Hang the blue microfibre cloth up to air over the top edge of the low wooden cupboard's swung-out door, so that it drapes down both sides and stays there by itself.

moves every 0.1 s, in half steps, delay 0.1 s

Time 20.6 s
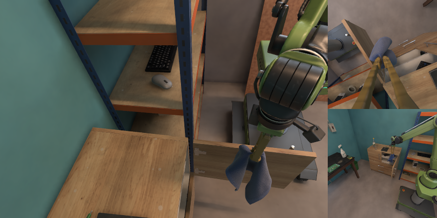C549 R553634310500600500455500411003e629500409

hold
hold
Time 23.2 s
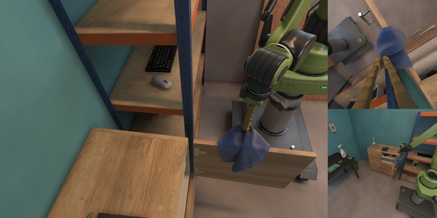C549 R560659350500600500444500417003e631498419

R501544504
R500542500
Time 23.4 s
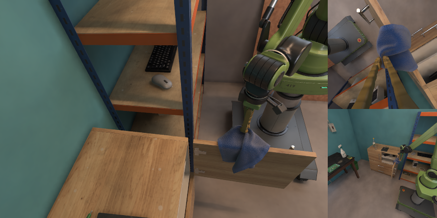C549 R560664350500600500444500417003e627500415

R499536496
R499528496
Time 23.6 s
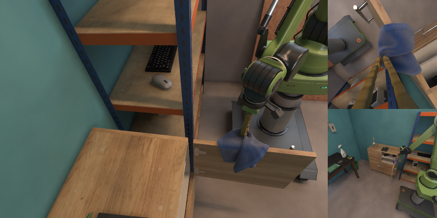C549 R560668350500600501444500417003e624501412

R498516498
hold
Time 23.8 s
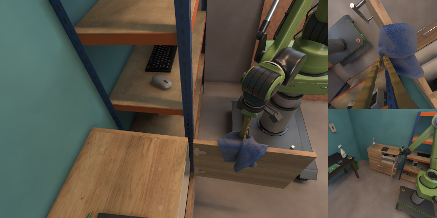C549 R560670349500600501444500417003e623502411

hold
hold
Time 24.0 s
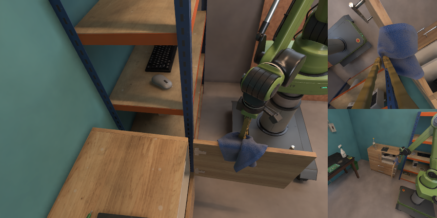C549 R560670349500600501444500417003e622502410

hold
hold
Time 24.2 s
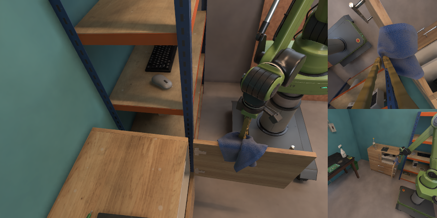C549 R560670349500600501444500417003e622502410

hold
hold
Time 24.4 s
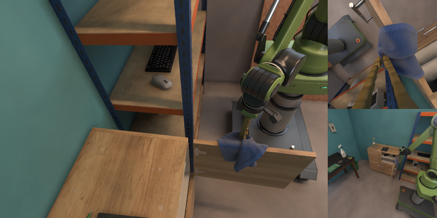C549 R560670349500600501444500417003e622502410

hold
hold
